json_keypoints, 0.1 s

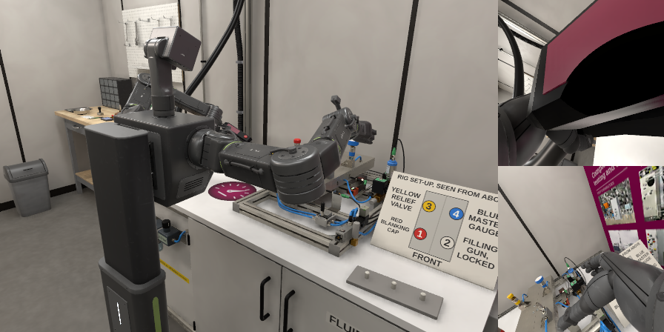R 456 -410 403, 67 60 -43, 67 -74 0, 81, tips 13 -10 103, 18 89 104, 3 90 105, -11 90 102, -24 88 86. L 586 331 253, 17 44 -88, -82 -43 -37, 14, tips 9 -13 102, 18 -41 105, 3 -39 105, -11 -49 101, -24 -54 90. Base. Camera -543 -817 650, 73 60 -33, 64 -77 0
{"right": {"points": [374.9, -482.4, 454.0, 422.0, -372.4, 402.8, 489.3, -447.2, 402.9], "thumb": [12.6, -10.4, 103.3], "index": [17.7, 89.0, 104.2], "middle": [3.3, 89.7, 105.3], "ring": [-10.5, 90.0, 102.1], "little": [-23.6, 87.9, 85.7]}, "left": {"points": [565.6, 278.3, 359.3, 571.9, 323.2, 246.9, 600.1, 338.1, 259.6], "thumb": [9.4, -12.9, 102.4], "index": [18.0, -41.1, 104.8], "middle": [3.2, -38.6, 104.8], "ring": [-10.8, -49.1, 101.2], "little": [-24.0, -53.8, 90.1]}, "base": [0.0, 0.0, 0.000]}

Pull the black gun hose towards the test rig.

{"right": {"points": [373.6, -482.9, 454.4, 420.7, -373.0, 403.2, 488.1, -447.7, 403.5], "thumb": [12.5, -10.3, 103.3], "index": [17.8, 89.0, 104.3], "middle": [3.3, 89.6, 105.3], "ring": [-10.6, 89.9, 102.2], "little": [-23.7, 87.8, 85.8]}, "left": {"points": [564.5, 278.9, 365.9, 575.8, 325.0, 255.2, 592.1, 334.0, 262.5], "thumb": [18.2, -61.8, 81.1], "index": [13.1, -13.5, 87.9], "middle": [4.9, -25.0, 95.8], "ring": [-10.3, -43.7, 99.4], "little": [-23.1, -52.1, 91.4]}, "base": [0.1, -0.1, 0.000]}
